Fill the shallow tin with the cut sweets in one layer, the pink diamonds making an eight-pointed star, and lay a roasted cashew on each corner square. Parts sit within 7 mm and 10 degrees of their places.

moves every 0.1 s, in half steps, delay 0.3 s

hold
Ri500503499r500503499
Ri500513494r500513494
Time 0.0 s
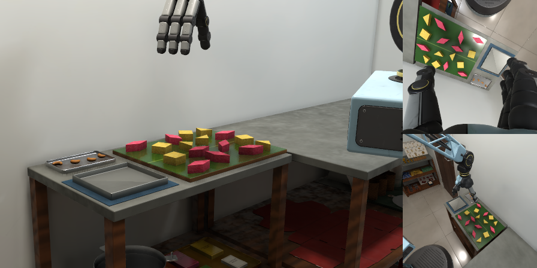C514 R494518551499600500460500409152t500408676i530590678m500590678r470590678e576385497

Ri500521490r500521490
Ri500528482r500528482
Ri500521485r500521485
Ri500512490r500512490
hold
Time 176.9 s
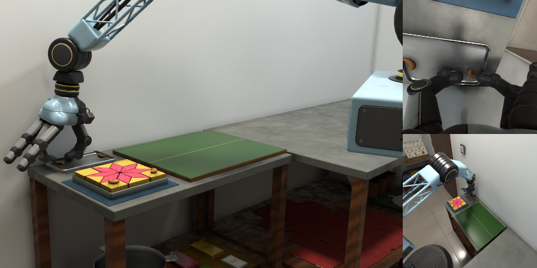C514 R412595549486599497436489424026t500474657i530625657m500524660r470625657e512457528

R500500500
hold
Rt500501500m500498500
Rt500505500m500495500
hold
Rm500495500
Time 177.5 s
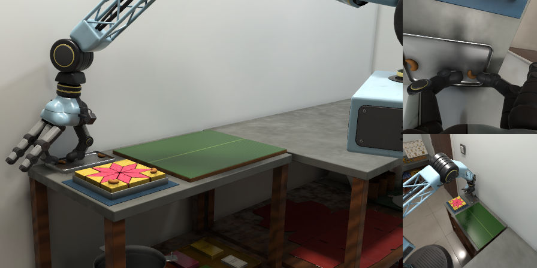C514 R413596550486599497436489424026t500474657i530625657m500524660r470625657e512457529

Rt500503500m500495500
Rt500503500m500495500
Rt500503500m500495500
Rt500504500m500495500
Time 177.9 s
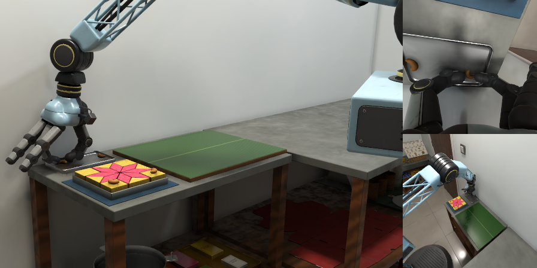C514 R413596550486599497436489424017t500479658i530625657m500518660r470625657e512457529

Rt500504500m500495500
Rt500504500m500495500
Rt500504500m500495500
Rt500500499m500499499
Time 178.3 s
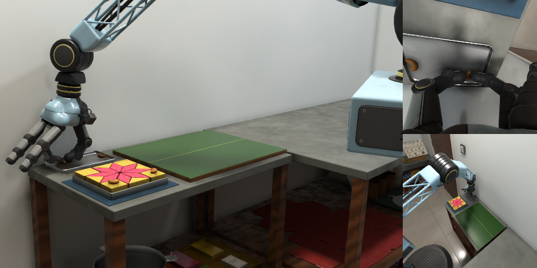C514 R413596550486599497436489424008t500482658i530625657m500513660r470625657e512457529

Rt500501498i500497503m500496497r500498502
Rt500502498i500493506m500495496r500494505
Rt500503499m500494497r500492507
Ri500492506r500492507
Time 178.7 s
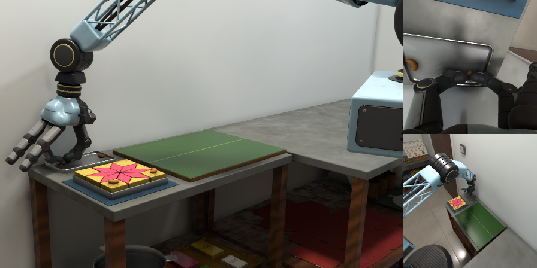C514 R413596550486599497436489424004t500484658i530625657m500510661r470625657e512457529

Ri500492506r500492506
Ri500492506r500494505
Ri500492505r500495503
R500498500i500492505r500495503
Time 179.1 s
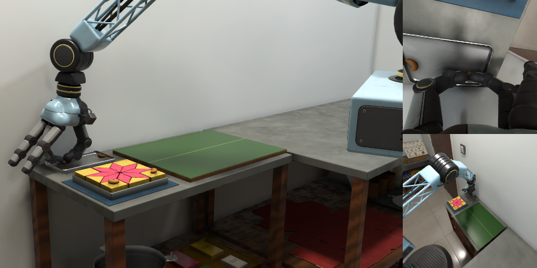C514 R413596550486599497436489424003t500484658i530617663m500510660r470617664e512457529

R500490500
R500478500i500493504r500494504
R500462500r500494504
R504448498
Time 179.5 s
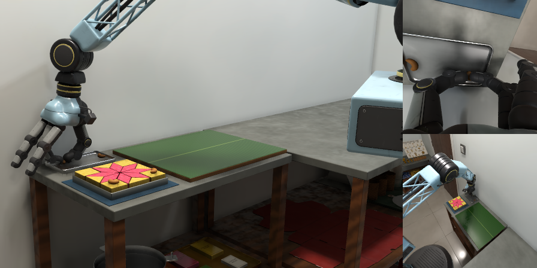C514 R413595550486599497436489424003t500484658i530607670m500510661r470610669e512457529

R518446495
R538452488
R566468481497496500500
R591484474497490500500
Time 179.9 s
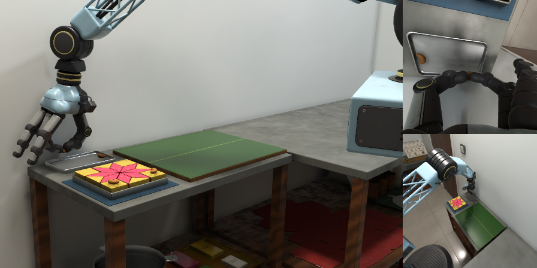C514 R413587550486599498436489424003t500484658i530602673m500510661r470604672e514452528

R605494471494482500500
R605498468491474498500
R603500470491472498500
R596504471491472498500
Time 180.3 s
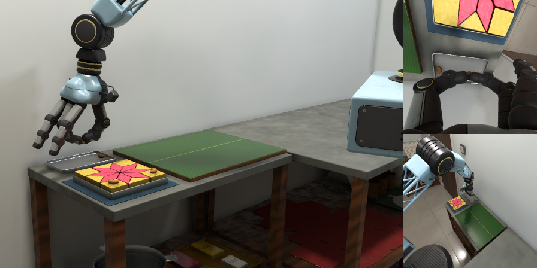C514 R429581545485599496441488420003t500484658i530601673m500510661r470603673e524438528

R577512478491478498500
R550518486494486497500
R524516492
R507506495499498499500
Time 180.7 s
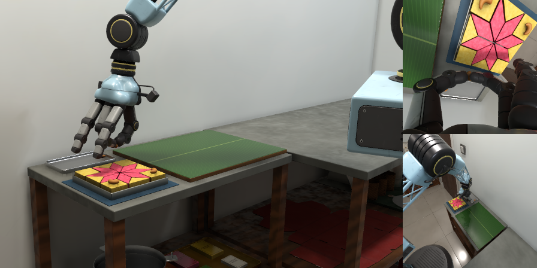C514 R451581538488599488458484411003t500484658i530601673m500510661r470603673e538430534

hold
R500500503499500499500
hold
hold
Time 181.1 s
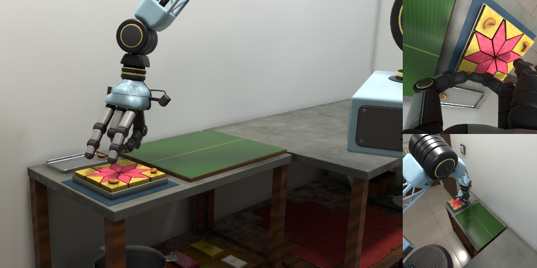C514 R455583537489598486462483409003t500484658i530601673m500510661r470603673e541430537

R503508500500502500500
R506516500499506501500
R504522501
R501522501
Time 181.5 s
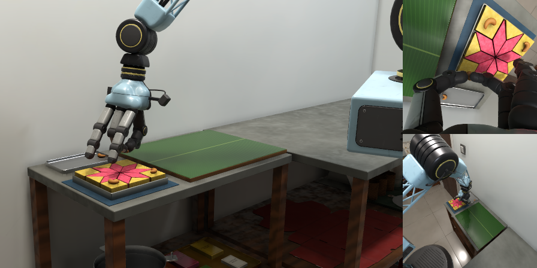C514 R455584537489598486461483409003t500484658i530601673m500510661r470603673e541430538

R499518499501500501500
R499512499
R500506500
hold
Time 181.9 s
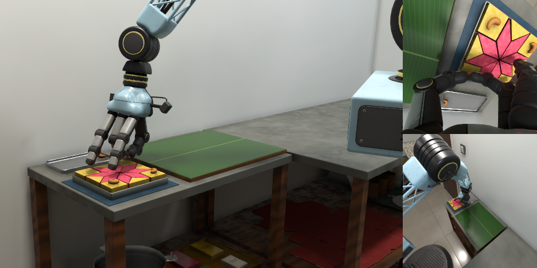C514 R456588537488598485459482411003t500484658i530601673m500510661r470603673e541432539

hold
hold
Rt500501499m500497498
Rt500500499m500499500
Rt500499500m500501500
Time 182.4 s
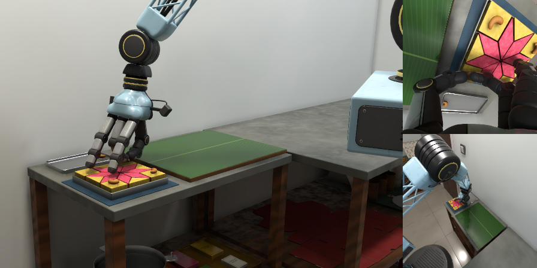C514 R456590537488598486459482411003t500484658i530601673m500510661r470603673e540433539

Rt500499500
Rt500498500m500502500
Rm500502500
Rt500495500i500503498m500506500r500503498
Rt500495500i500513492m500508499r500512492
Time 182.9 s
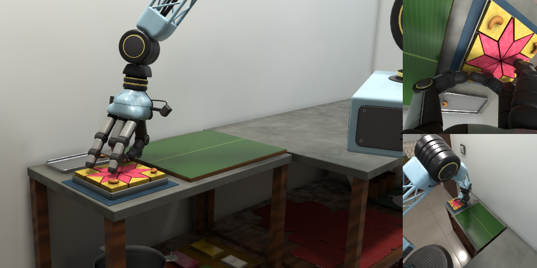C514 R456589537488598486459482411004t500483658i530601673m500511661r470603673e540433539

Rt500496500i500516490r500514491
Ri500515489r500514490
Ri500512491r500511491
Rt500500501i500508493r500508493
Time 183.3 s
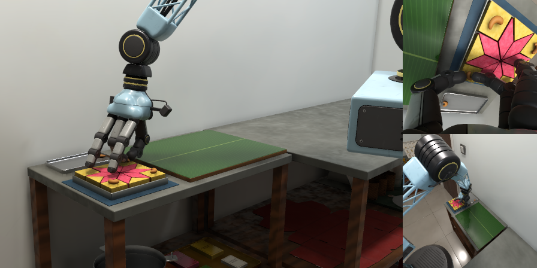C514 R456589537488598486459482411012t500480658i530604671m500515660r470606671e540433539

R500492500t500501500i500506495
R500476500r500503497
R496464504t500501500
R488462516501502499500
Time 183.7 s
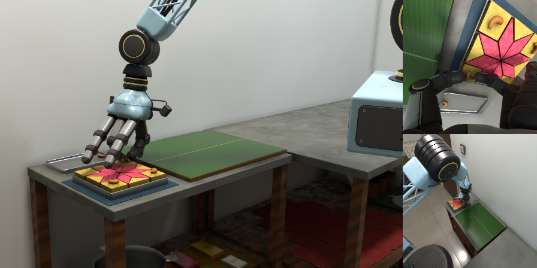C514 R456589537488598486459482411019t500478658i530622659m500519660r470621660e540433539

R473470535504504496500
R459484554505506494500
R449498565507508493500
R447502570508508491500
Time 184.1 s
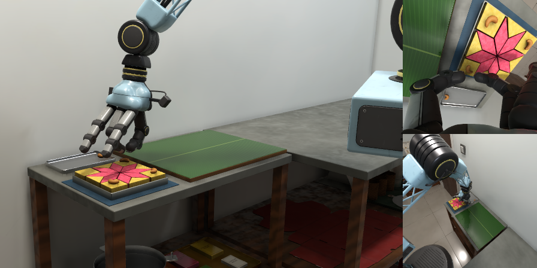C514 R455583539488598487459483411018t500479658i530624657m500519660r470624657e542430537

R447508570508508491500
R447518568510510492500
R455528559508508494500
R465528541507504495500
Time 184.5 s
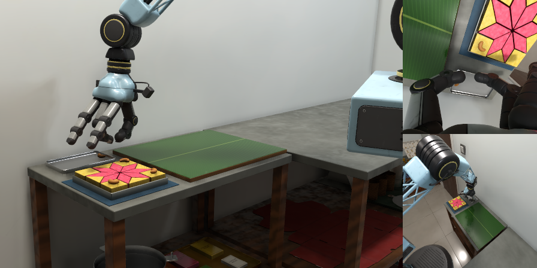C514 R445581552493599491453489412018t500479658i530624657m500519660r470624657e535436537

R481520524504502498500
R492510509503502500500
hold
hold
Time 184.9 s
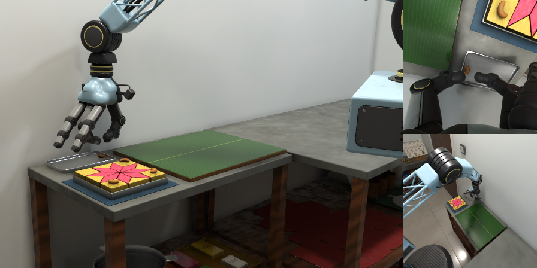C514 R435586565498600496448496415018t500479658i530624657m500519660r470624657e525448537

hold
R501510501
R503522503499502501500
R501528501
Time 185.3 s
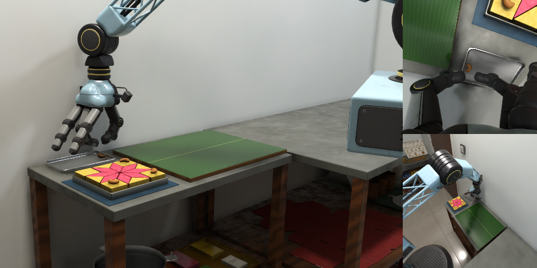C514 R434587566498600497447497415018t500479658i530624657m500519660r470624657e524449537

R501526501
R499518499
R499512499
R500506497
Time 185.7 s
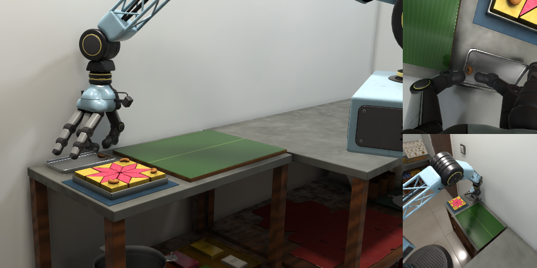C514 R435591567498600496447496416018t500479658i530624657m500519660r470624657e523452538

R497502494
R492500488
R491502483
R489504482499500501500
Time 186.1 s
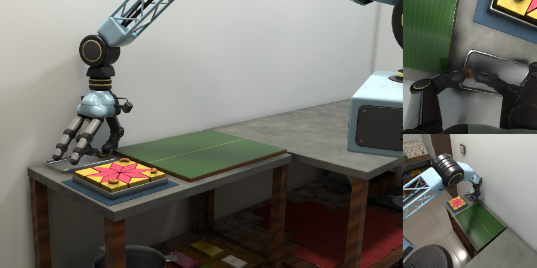C514 R434594566498600496447496416018t500479658i530624657m500519660r470624657e523454538

R489504482
R489504479
R489504479501500499500
R488504481
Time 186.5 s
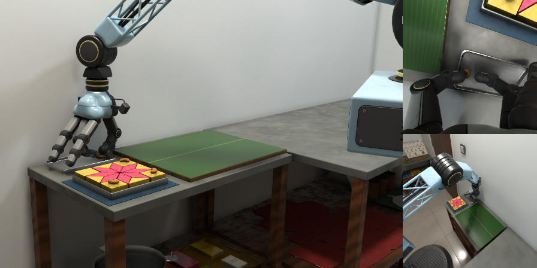C514 R433595563497600496447495416018t500479658i530624657m500519660r470624657e521454537

R489504482
R492502488
R494500492
hold
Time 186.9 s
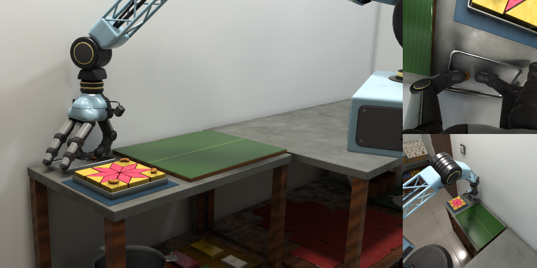C514 R430595559498600497447496416018t500479658i530624657m500519660r470624657e519454534

hold
hold
R501486499
R501472499
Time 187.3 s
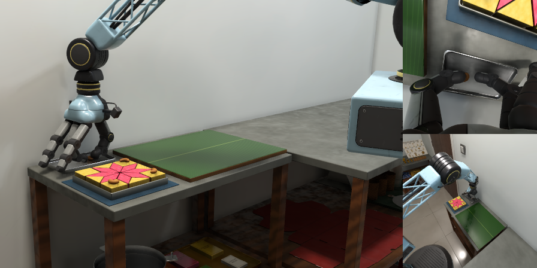C514 R429596557498600497447496416018t500479658i530624657m500519660r470624657e518454533

R500460500
R500458500
R500472500
hold
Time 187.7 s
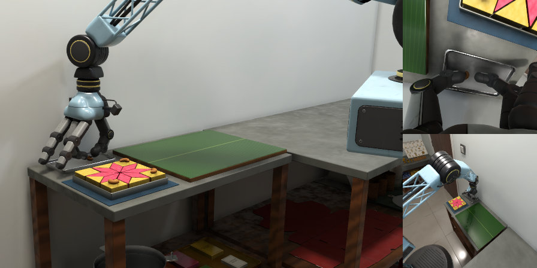C514 R429593557497600497447496416018t500479658i530624657m500519660r470624657e518452533

R500500500
hold
hold
hold
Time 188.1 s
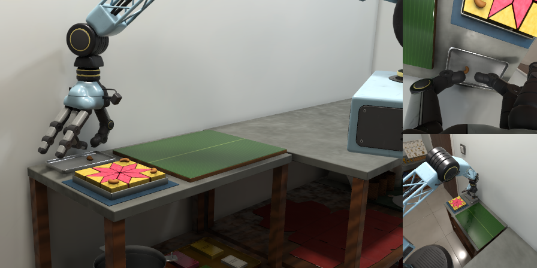C514 R429587557497600497447496416018t500479658i530624657m500519660r470624657e520448532

R500486500t500498500m500502500
R500472500
R506478497
R511496494e510492504
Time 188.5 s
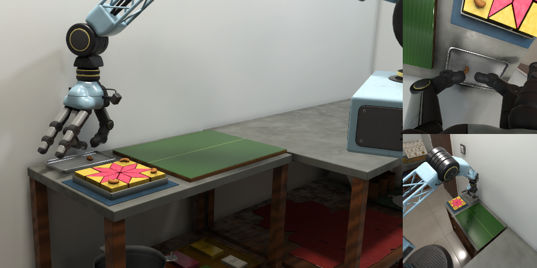C514 R429587557498600497447496416018t500479658i530624657m500519660r470624657e520448532

R508506497500506500500
R504504501499514501500
R501502501497522503500
R502500504496530502500
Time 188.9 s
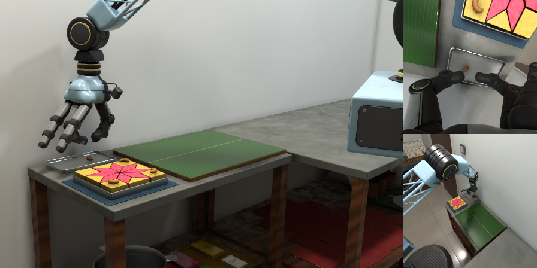C514 R430584556498600497447496415021t500477658i530624657m500521660r470624657e522445532

R500500508497526500500
R495504512499516501500
R491514513499508501500
R488520516
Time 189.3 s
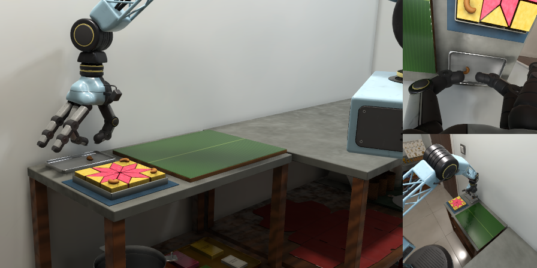C514 R430584556496600495434494425021t500477658i530624657m500521660r470624657e522445532

R491516510
hold
hold
hold
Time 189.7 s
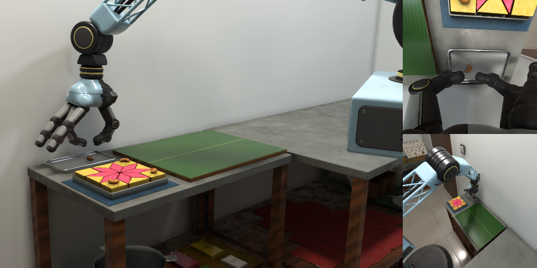C514 R429587559495600495428493431021t500477658i530624657m500521660r470624657e521448533

R500512500501492501500
R501524501501484501500
R501532501500488500500
R500530500
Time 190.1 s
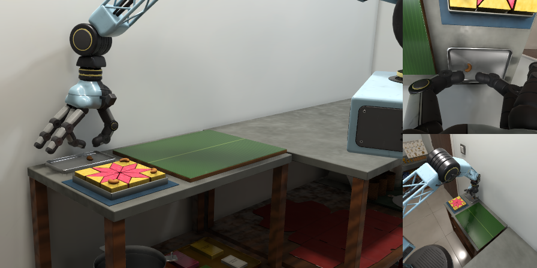C514 R428587560495600495428493431021t500477658i530624657m500521660r470624657e520449533

R500522500
R501514499
R497506497
R493502493
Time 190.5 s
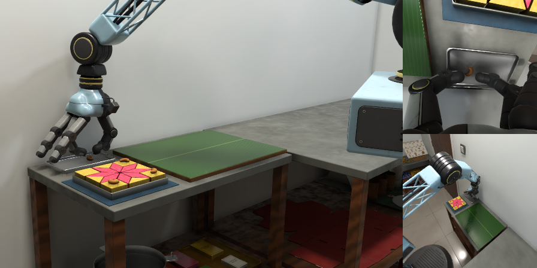C514 R428593560495600495434493425021t500477658i530624657m500521660r470624657e519453535

R491504489
R492504490
hold
hold
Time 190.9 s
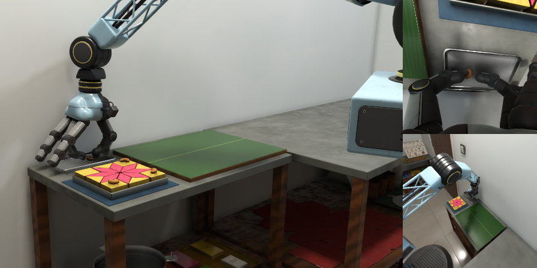C514 R428595559495600495434493426021t500477658i530624657m500521660r470624657e518455534

hold
Rt500504500m500497500
Rt500506500m500495500
hold
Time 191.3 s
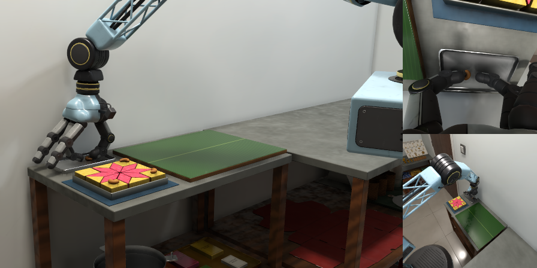C514 R427596558495600495434493426021t500477658i530624657m500521660r470624657e518455534

Rt500504500m500495500
Rt500503500m500495500
Rt500503500m500495500
Rt500503500m500495500
